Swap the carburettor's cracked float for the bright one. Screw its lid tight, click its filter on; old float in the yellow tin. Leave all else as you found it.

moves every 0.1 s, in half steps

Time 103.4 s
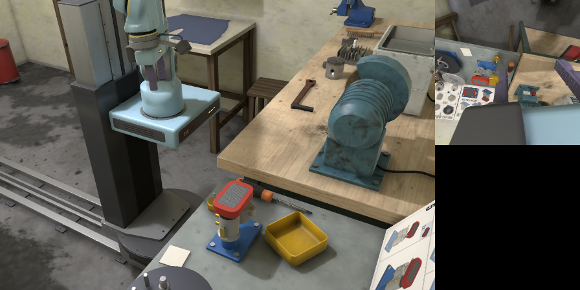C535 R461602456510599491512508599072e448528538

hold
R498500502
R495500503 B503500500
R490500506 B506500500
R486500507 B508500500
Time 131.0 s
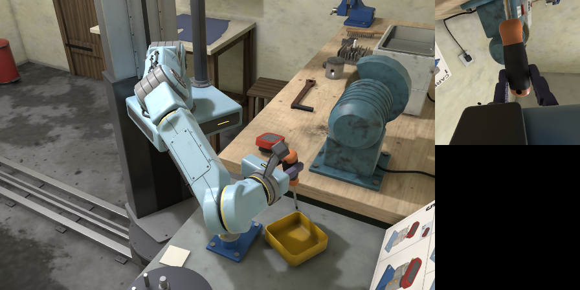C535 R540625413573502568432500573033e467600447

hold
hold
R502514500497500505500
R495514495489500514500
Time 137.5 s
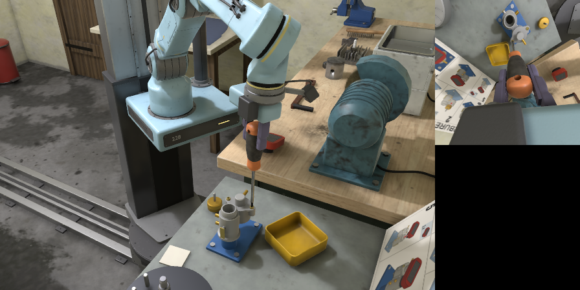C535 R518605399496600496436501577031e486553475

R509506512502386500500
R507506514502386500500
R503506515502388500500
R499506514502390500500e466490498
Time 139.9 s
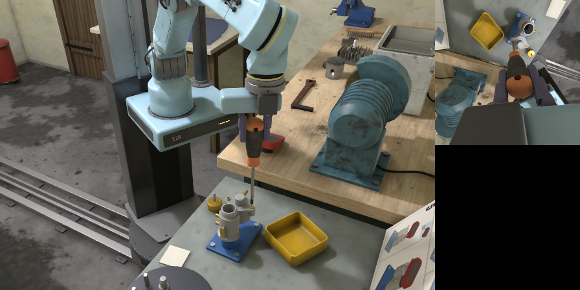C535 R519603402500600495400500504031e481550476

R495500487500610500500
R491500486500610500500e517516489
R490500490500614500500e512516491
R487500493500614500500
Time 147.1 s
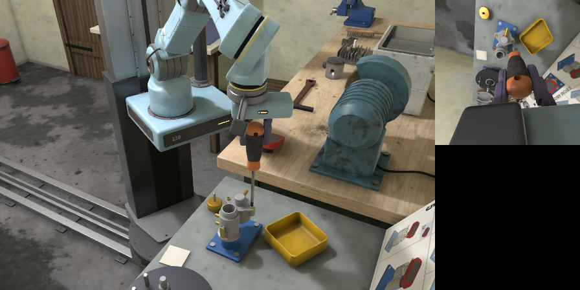C535 R512604402500600506600500508031e491553478

R503508486500400500500
R507508485500394500500
R511508486500394500500
R513508489500390500500
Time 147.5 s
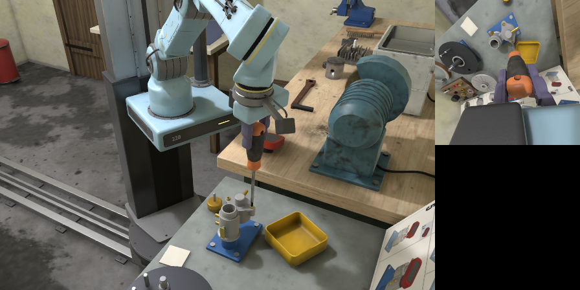C535 R513604399495600504566500575031e489555474

R514508493500388500500
R515508495500386500500
R515508497502384500500
R514508501502384500500
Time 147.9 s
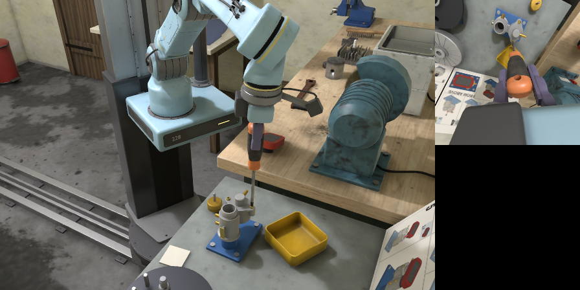C535 R516604399494600499487500599031e488555474

R515508505502382500500e477488503
R512508509502382500500
R510508510502384500500
R507508514502384500500
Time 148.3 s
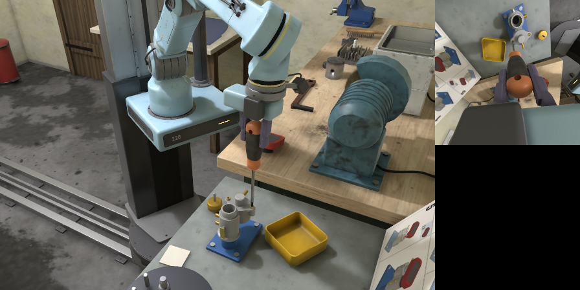C535 R519604401497600494415501553031e483551476

R503508513502388500500
R499508512502388500500
R497508514502390502500
R495508513502394502500
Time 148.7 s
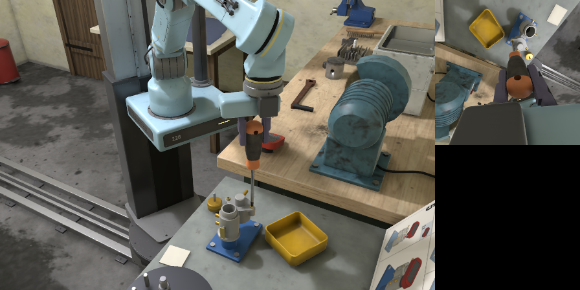C535 R519604403502600494402501483031e477548477

R491508510502398502500e465500492
R490508508502398502500
R486506507502400500500
R487506505502402502500
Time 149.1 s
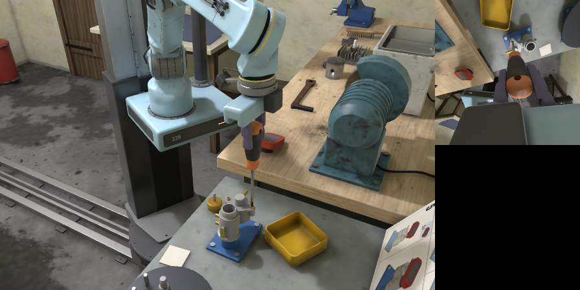C535 R517604406506600497449500414031e470548475

R485508503500400502500
R485508501500402502500
R488506497500432500500
R495506497502470502500
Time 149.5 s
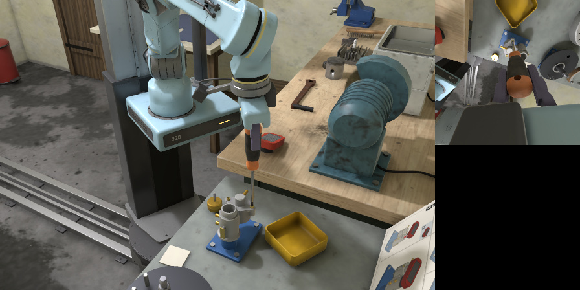C535 R515604406506600500508500400031e466549473

R497508497500492502500
R498508500
hold
R498506498
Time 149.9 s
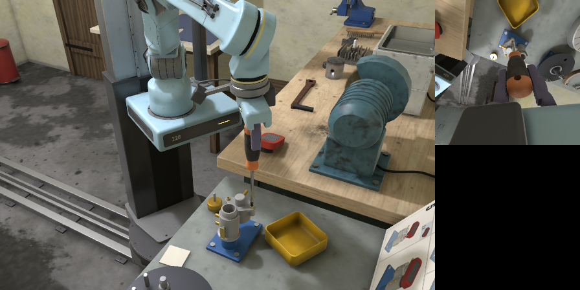C535 R515604406507600500514499401031e466549473

R500498498502502502500
R502488498500506500500
R506486499500534500500
R510490500500572500500
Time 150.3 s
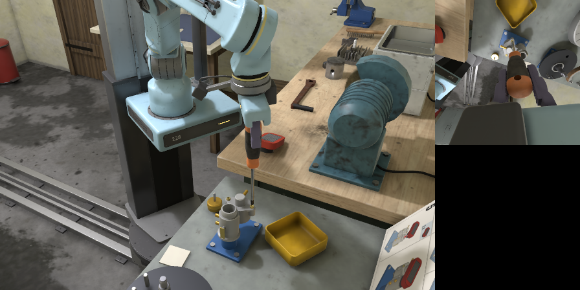C535 R515603406506600500502500400031e467549474

R513498497500592500500e514494509
R512500494498594500500
R510500492500594500500
R510498492500598500500
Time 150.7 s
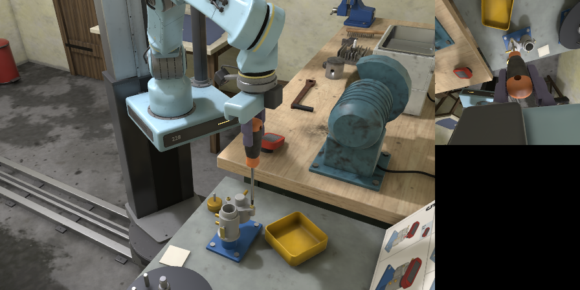C535 R518602405505600496443500418031e472548476

R509500490500600500500
R505500487500602500500
R503500486500604500500
R499500485500604500500
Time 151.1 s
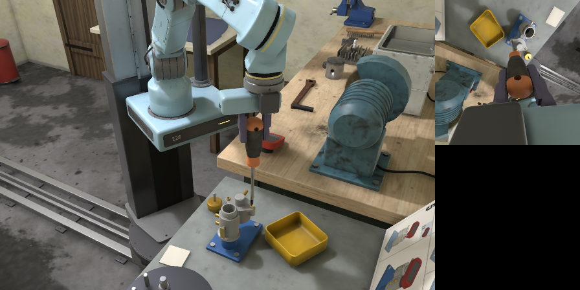C535 R519602402500600493400500491031e479549477

R497500487500606500500
R495500487500612500500e523518491
R492500490500612500500
R488500491500616500500
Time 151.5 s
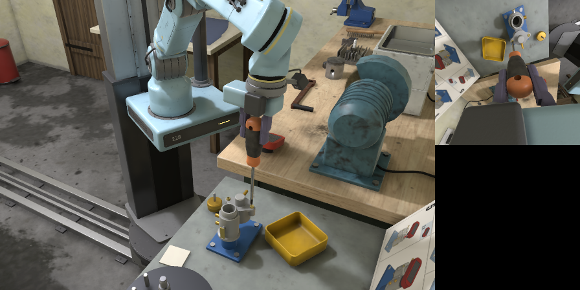C535 R518602400496600495419500559031e484552475

R487500493500616500500
R487500495500616500500
R484500498500612500500
R485500503500612500500
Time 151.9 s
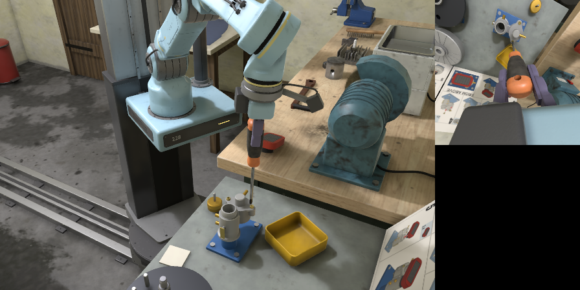C535 R515602399493600501505500600031e488556474

R487500505498612500500
R490500508498608500500
R490498510500606500500e498492508
R491500510500606500500e498490510
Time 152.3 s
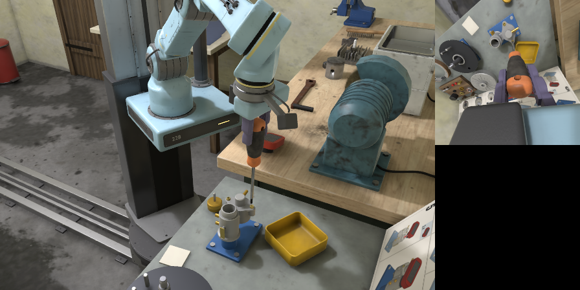C535 R512602400496600505578500562031e489555475

R493502513500604500500
R499504514498596500500
R498510508498558500500
R500516502500512500500
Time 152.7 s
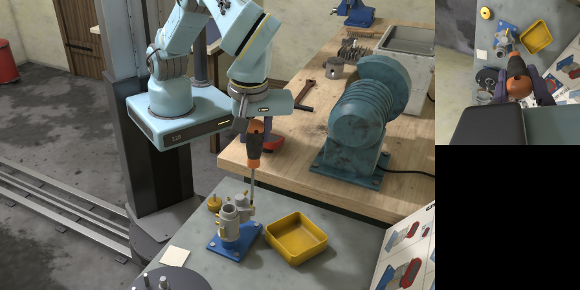C535 R512604402500600506600500502031e491552478

R502512492500458500500
R503508488502416500500
R505508485502398500500
R507508485500392500500
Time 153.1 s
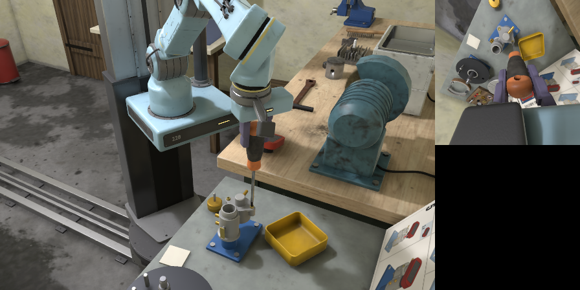C535 R512604400497600506586500550031e490555475

R511508488500392500500
R512508491500388500500
R514508493500386500500
R515508495500386500500
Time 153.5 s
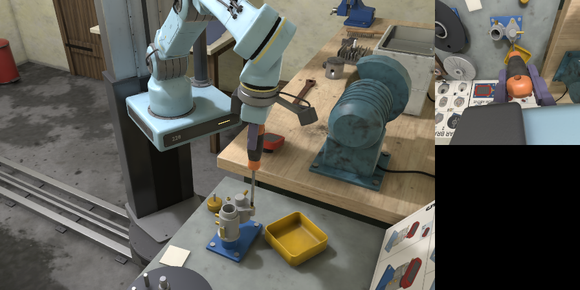C535 R514604399494600502532500595031e488555474

R516508500502382500500
R516508504502382500500e479490501
R513508507500382500500
R510508509502382500500
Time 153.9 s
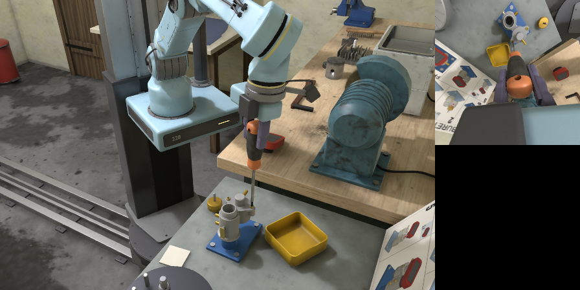C535 R518604400495600495439501579031e485552475

R510508510502384502500
R505508513502388502500
R501506515502390500500
R499508512502392500500
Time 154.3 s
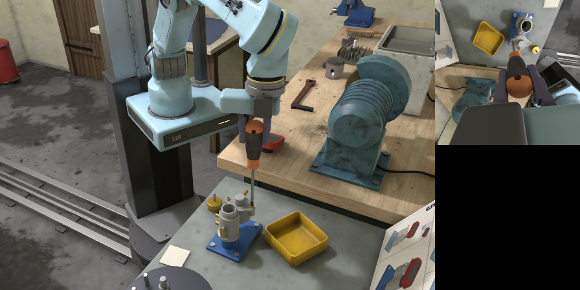C535 R519604402500600493400500506031e479549477

R497508514502392502500e464494496
R493508513500394502500
R490506510502396500500
R488506506502398502500
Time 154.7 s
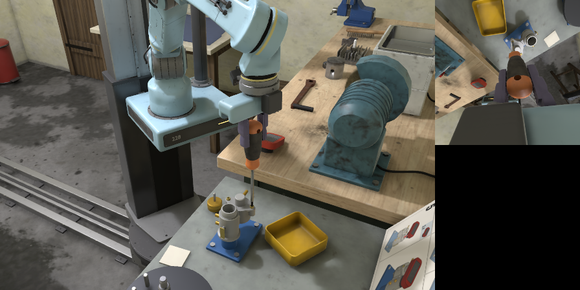C535 R518604405505600495426500433031e472547476

R488506506502402502500
R487506503500402502500
R485506501500402500500
R486504499500412500500
